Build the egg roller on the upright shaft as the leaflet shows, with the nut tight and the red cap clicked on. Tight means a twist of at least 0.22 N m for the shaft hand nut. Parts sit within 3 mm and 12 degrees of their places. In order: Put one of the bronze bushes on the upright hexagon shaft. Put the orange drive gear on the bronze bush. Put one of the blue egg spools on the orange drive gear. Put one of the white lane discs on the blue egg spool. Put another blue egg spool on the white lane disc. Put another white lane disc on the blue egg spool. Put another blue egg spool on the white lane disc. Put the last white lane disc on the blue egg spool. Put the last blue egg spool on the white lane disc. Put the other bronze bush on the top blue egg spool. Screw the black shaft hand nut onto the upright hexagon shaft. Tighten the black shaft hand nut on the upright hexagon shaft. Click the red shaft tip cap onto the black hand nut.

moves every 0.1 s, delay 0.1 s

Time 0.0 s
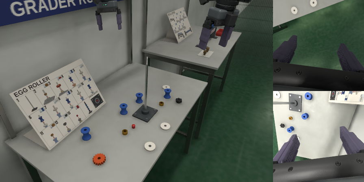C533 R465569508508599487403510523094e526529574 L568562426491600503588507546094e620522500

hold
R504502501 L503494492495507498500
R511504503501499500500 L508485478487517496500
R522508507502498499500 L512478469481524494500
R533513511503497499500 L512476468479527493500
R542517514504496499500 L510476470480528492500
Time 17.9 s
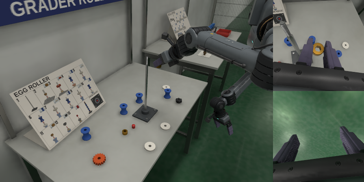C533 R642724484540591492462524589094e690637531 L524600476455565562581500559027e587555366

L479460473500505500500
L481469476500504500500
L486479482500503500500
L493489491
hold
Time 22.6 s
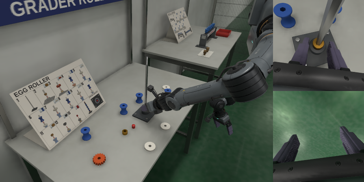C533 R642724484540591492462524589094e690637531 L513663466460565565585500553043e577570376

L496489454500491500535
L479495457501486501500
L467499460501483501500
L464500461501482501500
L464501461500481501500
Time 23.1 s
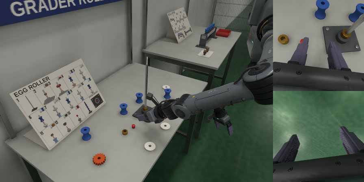C533 R642724484540591492462524589094e690637531 L504660442445564554570500571053e586566368

L465501461500481501500
L465500462500482501500
L466500462500482501500e492502506
L466501462500481501500e491501507
L466501462500481501500
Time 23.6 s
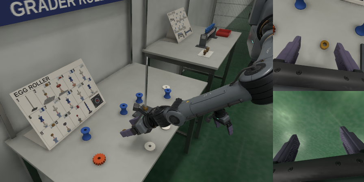C533 R642724484540591492462524589094e690637531 L485660420429563532542501591078e585567369

L466501461500482501500
L466500460500482501500
L468501461500482501500
L469500463501483501500
L475501470500486501500
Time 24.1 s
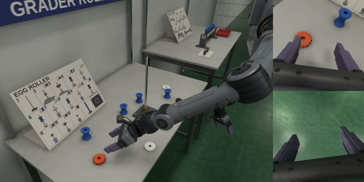C533 R642724484540591492462524589094e690637531 L466661399421561507508500600078e579570375

L483500480500490501500
L491501489500495500500
hold
hold
hold
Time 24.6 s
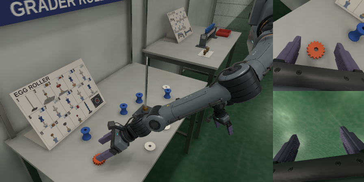C533 R642724484540591492462524589094e690637531 L460661390421561497496500600078e575573379

hold
L496509500
L492518500
L492521501
L494520500499499500500
L497517499
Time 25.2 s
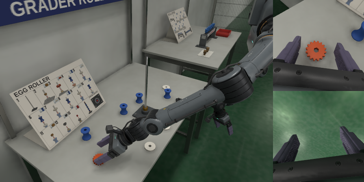C533 R642724484540591492462524589094e690637531 L457667391421561497496500600078e572578384

L499513500500500500500
L500508500
hold
L500500500
L500499500500500500460
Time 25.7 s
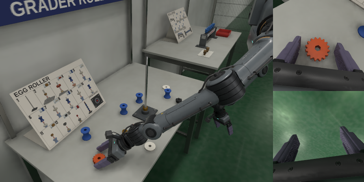C533 R642724484540591492462524589094e690637531 L456673390421561496496500600078e570582388

L500500500500500500460
L500500500500500500460
hold
hold
L500500500500500500460
L500500500500500500460
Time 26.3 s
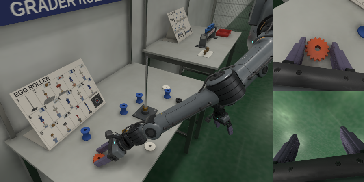C533 R642724484540591492462524589094e690637531 L456673390421561496496500600053e570582388

L500500500500500500490
L500500500500500500490
L500500500500500500490
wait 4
L500485500
L501470503e504476484
L504460511500502499500
L509458522500504499500
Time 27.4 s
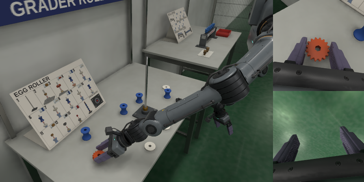C533 R642724484540591492462524589094e690637531 L457667391421561496496500600052e571577385

L513459529500506500500
L515461533500506500500
L515461534500506500500
L514461534500506500500
L514461534500507500500
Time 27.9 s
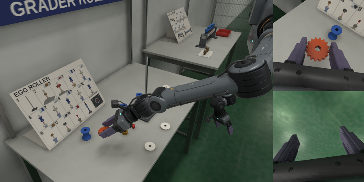C533 R642724484540591492462524589094e690636531 L464644406421561504505501600052e578565374

L515461534500507500500
L515461534500506499500
L515461534500506499500
L514461534500506500500
L514461534501506500500
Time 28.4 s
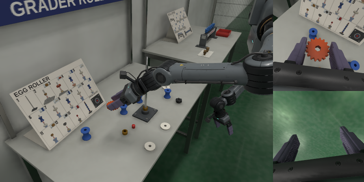C533 R642724484540591492462524589094e690636531 L472623425422561513517501599052e583559369

L515461534501506500500
L515461534500506500500
L515461534500506500500
L516462534500506499500e490489508
L517463534500507499500e490486509
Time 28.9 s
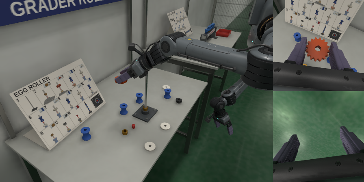C533 R642724484540591492462524589094e690636531 L480601443424561522528500596052e582555370

L519464534500507500500e488489509
L523467534500507500500e488490510
L529473534500507500500
L536485530500507500500
L540498524500506499500
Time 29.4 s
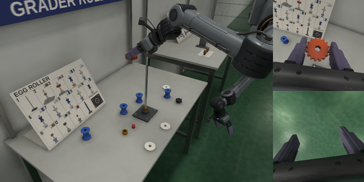C533 R642724484540591492462524589094e690637531 L493582462427561532540500592052e577549375

L536505517500505499500
L527507510500504500500
L514505505
L504502501
L500500500
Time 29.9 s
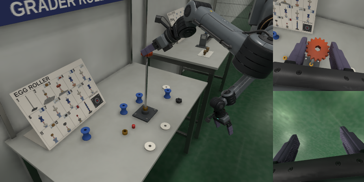C533 R642724484540591492462524589094e690637531 L509584471430561537547500588052e577549374

hold
L500501500
L501507499
L502514498501501500500
L501521499
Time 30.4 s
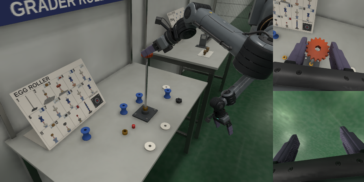C533 R642724484540591492462524589094e690637531 L509586470430561538548500588052e578550374

L501526500
L500524500
L500519500
L500520499
L500526499
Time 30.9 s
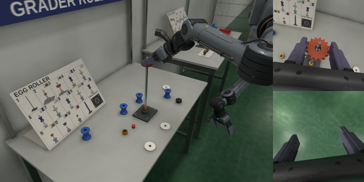C533 R642724484540591492462524589094e690637531 L509598470430561538548500588052e580554372

L500537501
L500546501
L500550501
L500550500e498511503
L500550500
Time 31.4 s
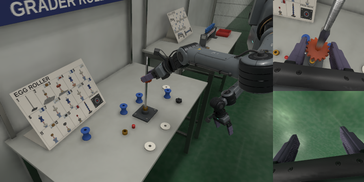C533 R642724484540591492462524589094e690637531 L509621470431561538548500588052e581560371

L500551501
L500552501
L500550501
L501546501
L501542501e490516514
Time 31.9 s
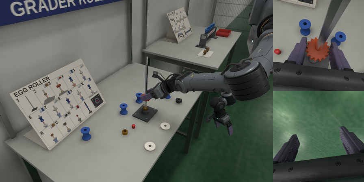C533 R642724484540591492462524589094e690636531 L509649470431561538548500588052e577569376

L500531501
L500519501
L501509500
hold
L500500501
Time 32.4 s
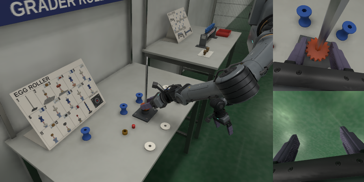C533 R642724484540591492462524589094e690637531 L509661470430561538548500588052e574575381

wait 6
L500500501500500500517
hold
hold
hold
hold
L500500500
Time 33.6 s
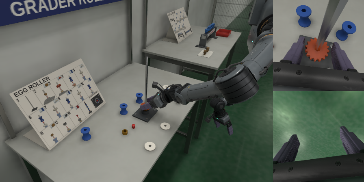C533 R642724484540591492462524589094e690637531 L509661470431561538548500588069e574575381

L507497496
L518492490
L523488479
L519484469500498500500
L501484464500496500500
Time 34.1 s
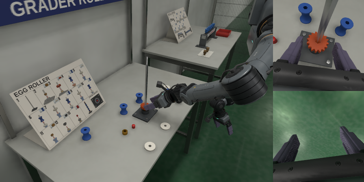C533 R642724484540591492462524589094e690637531 L516658466431561538548500588069e578572375

L477488465500495500500
L460492467500494500500
L456493468500493500500
L456494470500493500500
L455495471500493500500
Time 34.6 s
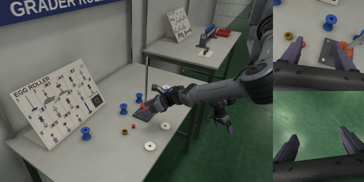C533 R642724484540591492462524589094e690637531 L504652447427561531539500592069e585566369

L453497474500493500500
L451497477500494501500e484502513
L450498480500494501500e480502517
L450499483500493500500
L450501486499493500500
